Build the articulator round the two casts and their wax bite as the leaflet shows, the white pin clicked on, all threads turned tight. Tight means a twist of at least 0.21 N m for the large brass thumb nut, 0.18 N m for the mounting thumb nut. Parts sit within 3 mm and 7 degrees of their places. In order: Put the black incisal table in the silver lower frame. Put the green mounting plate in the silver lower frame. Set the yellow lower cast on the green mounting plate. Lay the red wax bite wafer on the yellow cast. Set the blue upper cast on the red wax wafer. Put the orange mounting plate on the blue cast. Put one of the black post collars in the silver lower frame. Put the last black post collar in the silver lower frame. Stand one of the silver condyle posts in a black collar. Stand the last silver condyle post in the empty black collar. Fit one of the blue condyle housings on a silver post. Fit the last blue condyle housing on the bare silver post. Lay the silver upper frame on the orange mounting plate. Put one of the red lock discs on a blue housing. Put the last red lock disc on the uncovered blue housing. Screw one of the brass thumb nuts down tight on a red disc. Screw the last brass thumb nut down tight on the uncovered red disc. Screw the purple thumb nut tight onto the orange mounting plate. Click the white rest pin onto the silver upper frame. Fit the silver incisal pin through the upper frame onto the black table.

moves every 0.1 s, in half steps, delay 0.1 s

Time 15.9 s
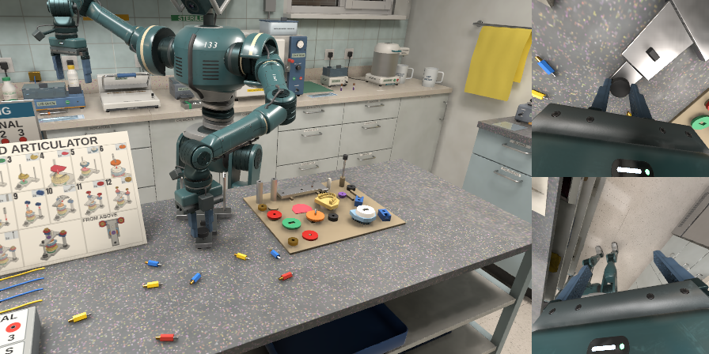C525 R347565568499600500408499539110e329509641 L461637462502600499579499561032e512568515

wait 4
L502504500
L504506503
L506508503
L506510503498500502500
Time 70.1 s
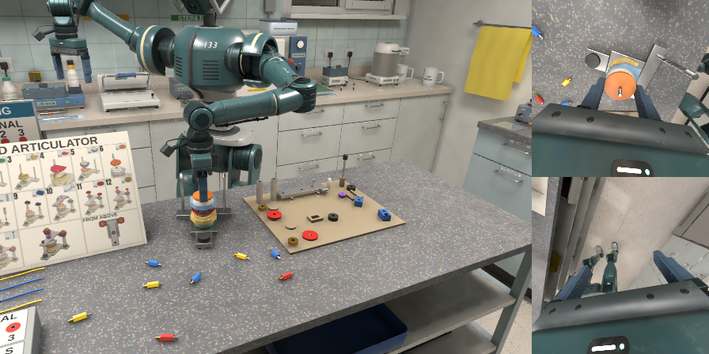C525 R347565568499600500408499539110e329509641 L460620479501600499477501597052e525560517

hold
hold
hold
hold
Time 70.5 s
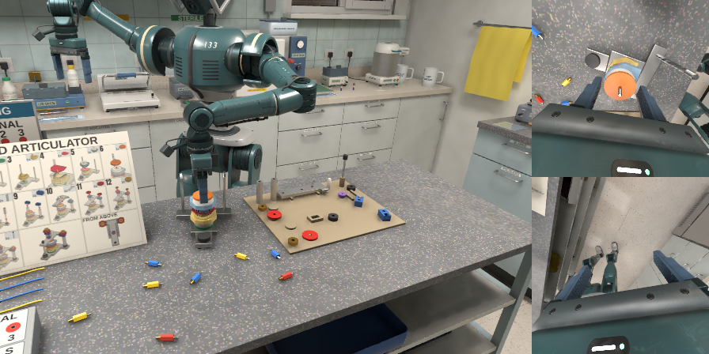C525 R347565568499600500408500539110e329509641 L460620479501600499477501597064e525560517

hold
L500472500
L500444500500500500476
L500436500
L500448500502500500500
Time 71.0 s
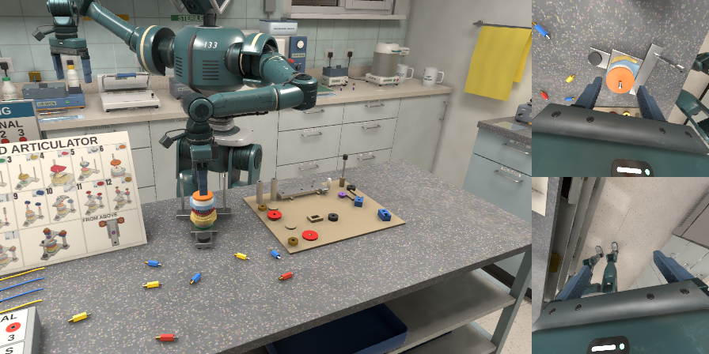C525 R347565568499600500408500539110e329509641 L460612479500600499477501597058e526558517

L500472500
hold
L500500500
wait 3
B496500500
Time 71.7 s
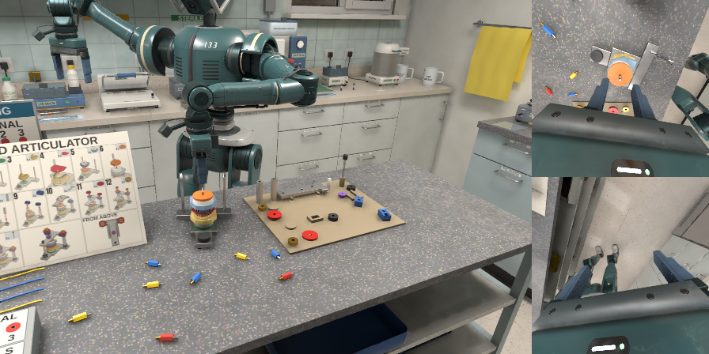C525 R347565568499600500408499539110e329509641 L460607480500600500477500597040e526555516

B483499500
B467499501
B456498501
B453498501
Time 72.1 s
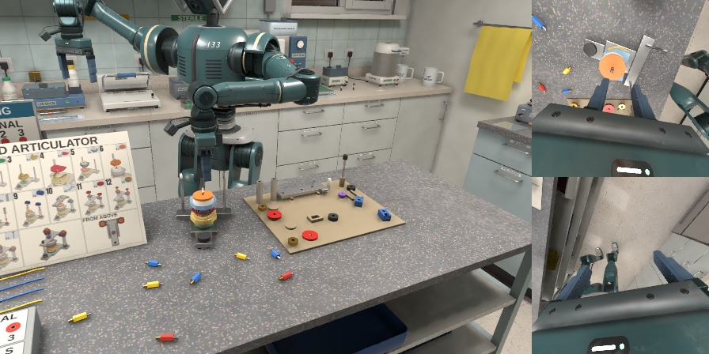C525 R350565576500600500408500539110e331509647 L464607488501600500476500597040e528555523

B459499500
B472499500
hold
hold
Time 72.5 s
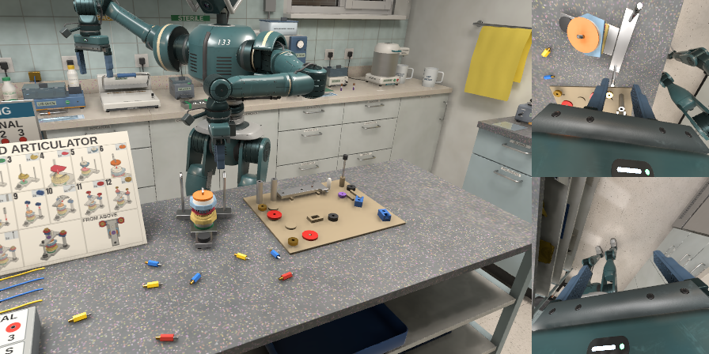C525 R356565591499600499408499539110e337509662 L470607503500600500476500597040e535555539

hold
hold
hold
hold
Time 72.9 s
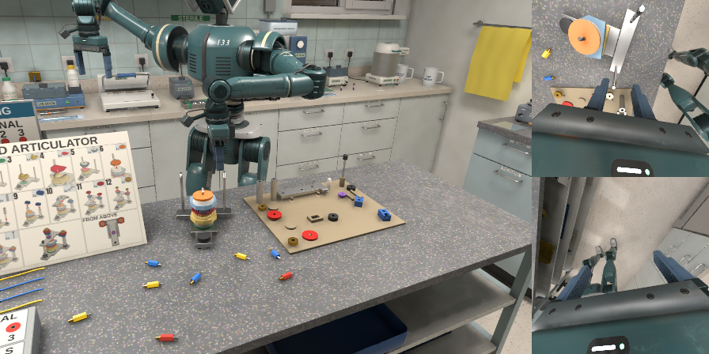C525 R355565590499600500408500539110e337509662 L469607501500600500476500597040e535555539

hold
L535508497499492506500
L573516497496482514500
L604522496493474519500
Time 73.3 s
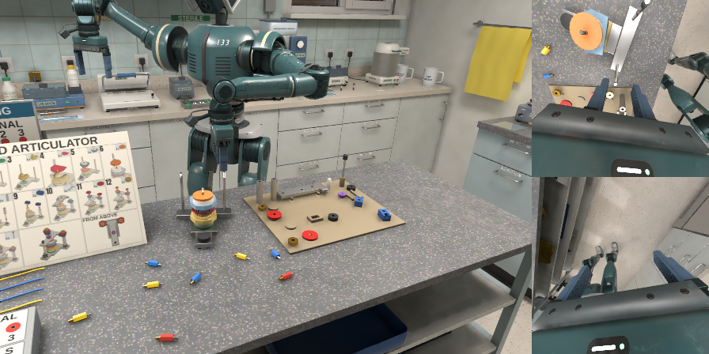C525 R355565590500600500408500539110e337509662 L474608501498600499473500596040e537555540

L616524494491470521500
L621524491491468521500
L621526491491468521500
L621524493489470521500
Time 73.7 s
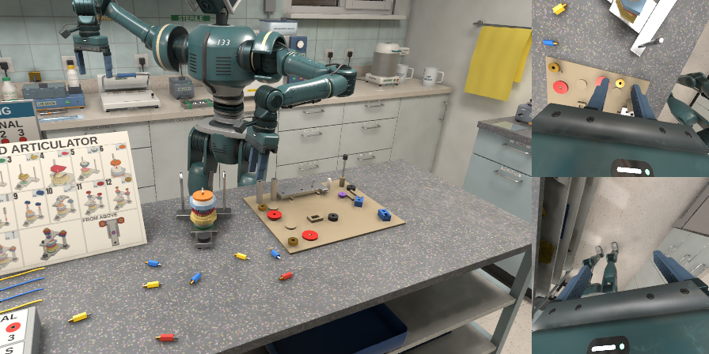C525 R355565590499600500408500539110e337509662 L498613500483598491452500588040e560556554

L623524493487470518500
L625524491485468518500
L623524489485468516500
L621524491483470516500
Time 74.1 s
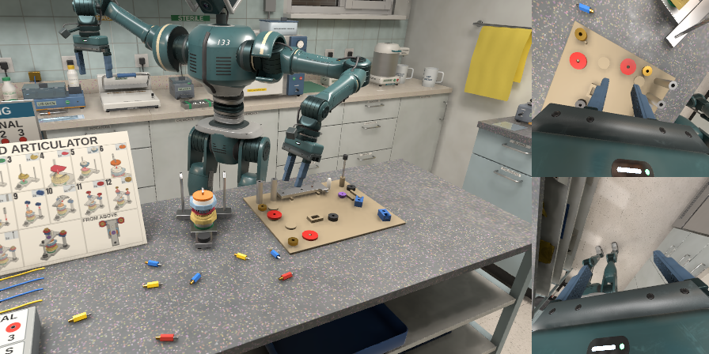C525 R355565590499600500408500539110e337509663 L524619498473593477434500575040e575552572

L615524490484472514500
L599530491486476512500
L574538493489482508500
L549554498493488505500
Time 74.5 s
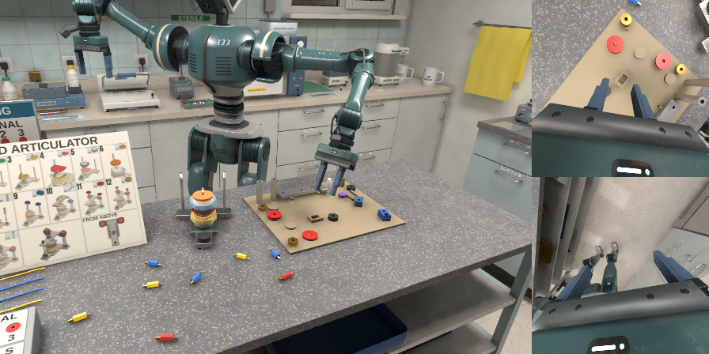C525 R355565590499600500408500539110e337509662 L546625495470587462421499561040e581547583

L526562500496494501500
L510556500498498500500
L502540500
L500520500
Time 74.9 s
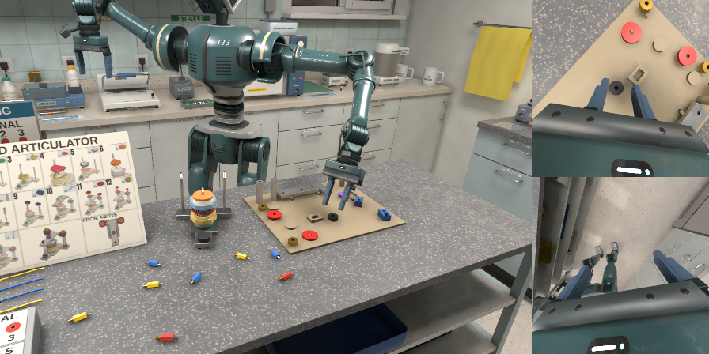C525 R355565590499600500408500539110e337509662 L551636495470586458418500557040e580549581

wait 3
L500500500
hold
hold
L502514498
L505526495
